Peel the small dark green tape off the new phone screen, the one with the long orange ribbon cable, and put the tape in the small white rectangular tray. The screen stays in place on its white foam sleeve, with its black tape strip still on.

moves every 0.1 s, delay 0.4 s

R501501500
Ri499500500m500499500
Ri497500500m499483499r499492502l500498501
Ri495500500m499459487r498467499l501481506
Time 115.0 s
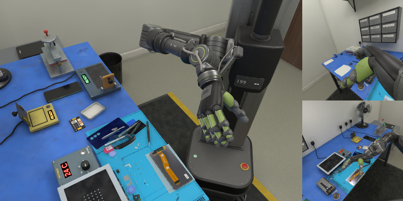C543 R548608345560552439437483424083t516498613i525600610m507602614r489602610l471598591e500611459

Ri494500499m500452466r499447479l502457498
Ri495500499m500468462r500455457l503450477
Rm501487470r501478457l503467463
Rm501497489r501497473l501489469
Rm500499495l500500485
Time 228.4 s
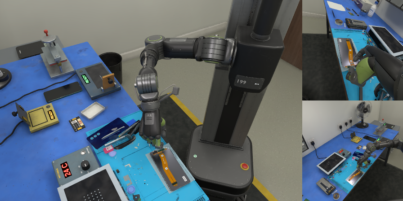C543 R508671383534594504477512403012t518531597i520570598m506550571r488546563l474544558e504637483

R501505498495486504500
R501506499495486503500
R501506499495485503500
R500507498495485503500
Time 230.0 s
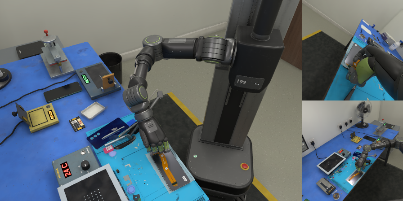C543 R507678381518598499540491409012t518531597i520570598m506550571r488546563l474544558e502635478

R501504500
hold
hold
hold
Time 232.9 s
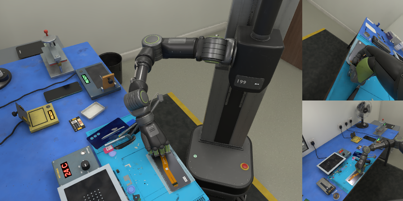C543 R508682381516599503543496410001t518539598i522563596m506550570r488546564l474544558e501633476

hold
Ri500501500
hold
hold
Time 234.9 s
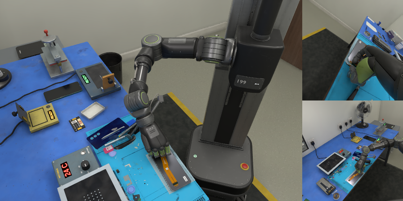C543 R508682381516599505543498410004t519536597i522563596m506550569r488546563l474544557e501632475

Rt499501501i499503502m500500505r500499503l499500503
Rr500499503
Rt500501501i499503502
Rr500501502
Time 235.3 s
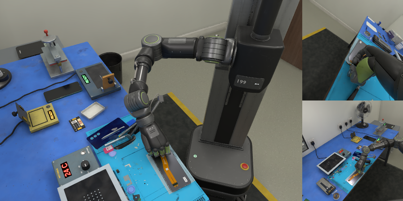C543 R508682381516599505543498410001t519538596i522560595m506550565r488546560l475544555e501632475

Rt500496500i499507502l500500501
R500500500t500489500i498514502
R500499501t500483500i497519501
R499498502t500489500i497517500
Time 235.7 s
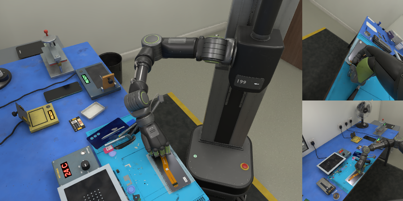C543 R508682381516599505543498410002t518538598i521562596m506550570r488545562l474544557e501632475

R499499503501500500500i498512499
R500499503502500501500t500500499i499503499
R500500503502500501500i501495500
R501500501i501492500
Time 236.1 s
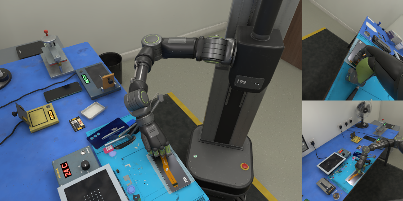C543 R508682381515599505543498410021t518526598i519577598m506550570r488546564l474544558e501632475

hold
hold
hold
hold
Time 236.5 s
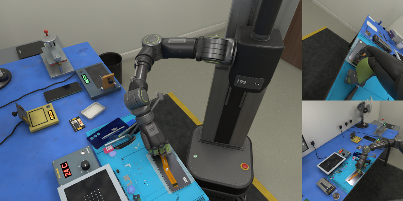C543 R508681382515599507543500410025t518524597i519581597m506550570r488546564l474544558e501633476

R500502501
R500503501
R500504502
R500504501
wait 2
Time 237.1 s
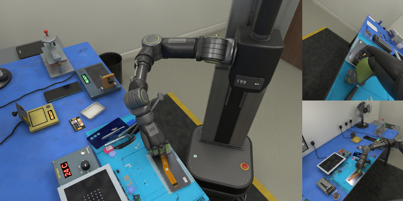C543 R507681382515599507543500410022t518524597i520576597m506550570r488546564l474544558e501632476

R500502501
R500502502i500500501
R500502502
R500502502
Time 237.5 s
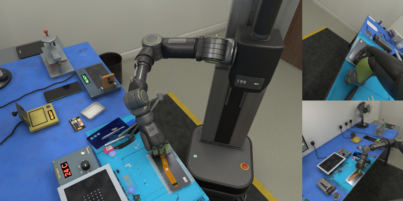C543 R507682383515599507543500410022t518524597i520576597m506550570r488546564l474544558e501633476

R500502502
R499502502
Ri500499501
R500502501
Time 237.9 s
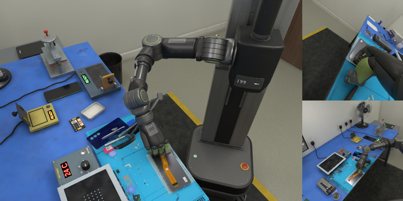C543 R507682383515599507543499410022t518525597i520576597m506550570r488546564l474544558e501633477

hold
hold
R500502501502500501500
R500502501504500502500
R500502501504500502500
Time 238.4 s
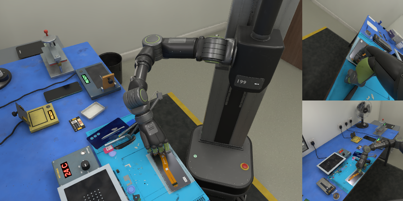C543 R507682384515599506543499410022t518525597i520577598m506550570r488546564l474544558e502634477

R500502501504500502500i500498500
R500502501504500501500
R500502501504500501500
Ri500498499
hold
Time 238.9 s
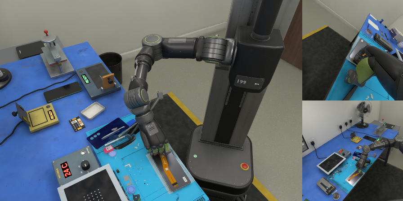C543 R507681384513599510543503410022t518525597i520577598m506550570r488546564l474544558e501633476

R500502501501500501500
hold
hold
R500501501501500501500
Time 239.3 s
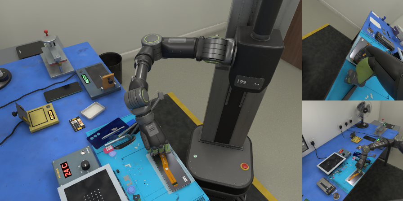C543 R507681384512598514543507410022t518525597i520576598m506550570r488546564l474544558e501631475

R500501501503500501500
R500501501503499501500
R501501500503499502500
R501500501504500502500
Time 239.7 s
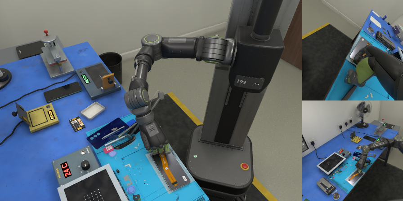C543 R507681384511598514543508410022t518525597i520576597m506550570r488546564l474544558e501631475

R501500501504500502500
R500501500i499499501
hold
hold
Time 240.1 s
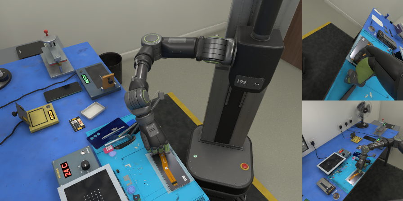C543 R506681384510598518544512411022t518525597i520576597m506550570r488546564l474544558e500630473

Ri499501500
hold
hold
R501499500t500495500i499506500
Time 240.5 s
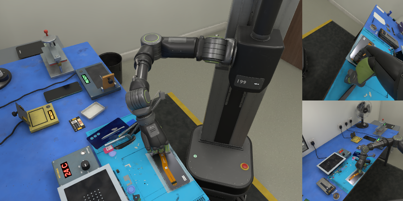C543 R506681385508597521544516411021t518525597i520575597m506550570r488546564l474544558e500629472

R501497499i498508500
R500495499
R500494499i499502500
R500494500499500500500i500499500
R500495500498500499500
hold
R500500500
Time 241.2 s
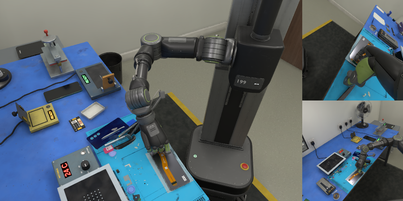C543 R506679385508597521544516411029t518521597i519582598m506550570r488546564l474544558e500629472

hold
hold
Rt501507501
hold
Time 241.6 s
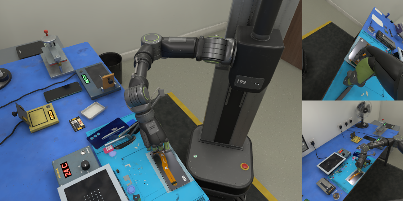C543 R506678385509598520544514411029t518520597i519581598m506550570r488546564l474544558e500629473

Rt500503503
Rt501507500
Rt501508499
Rt501508499
Rt501508499
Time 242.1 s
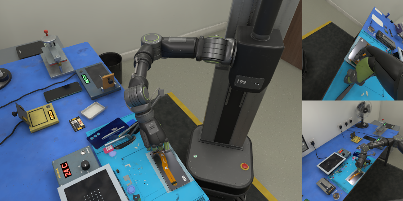C543 R506678385509598520544514411024t519525598i519581598m506550570r488546564l474544558e500629473

Rt502508498
Rt502508498
Rt502508498
Rt501508497
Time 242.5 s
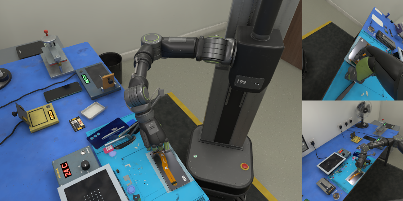C543 R506678385509598520544514411016t520533598i519581598m506550570r488546564l474544558e500629473

Rt501507498
Rt501506499
Rt501505500r500498499
Rt500504501
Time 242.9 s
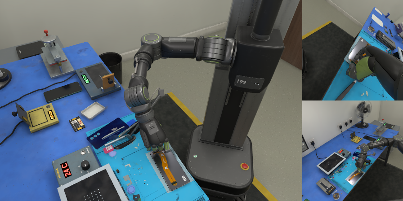C543 R506678385509598520544514411007t522542596i519581598m506550570r488546564l474544558e500629473

Rt500503502
Rt500503502r500498499
Rt500503502
Rt501503501r500498499
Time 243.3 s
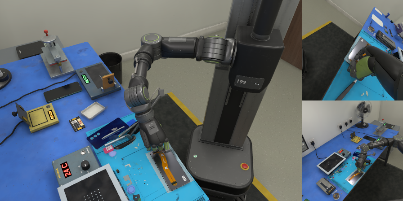C543 R506678385509598520544514411000t523549595i519581598m506550570r488545563l474544558e500629473

Rt501504501r500498499
Rt501504500
Rt501505499
Rt501506498r500499501
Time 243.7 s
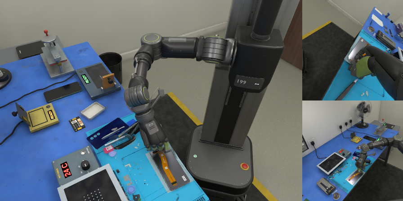C543 R506678385509598520544514411000t523553598i519581598m506550570r488543562l474544558e500629473

Rt501506498
Rt501506497
Rt501506497r500499501
Rt501506496
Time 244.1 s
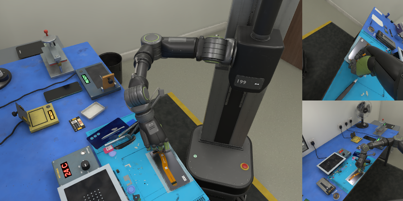C543 R506678385509598520544514411000t524558598i519581598m506550570r488542561l474544558e500629473

Rt501506496
Rt501506496r500499501
Rt501506496
Rt501506495
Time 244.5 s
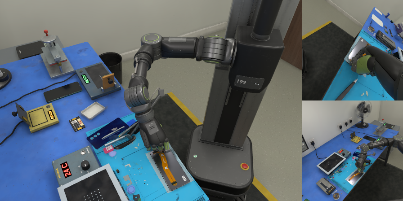C543 R506678385509598520544514411000t526565594i519581598m506550570r488540563l474544558e500629473

Rt499498499i501489500r500506499
Rt495474506i501492500
Rt492455506i500498500
Rt494457504i500504499r500502501
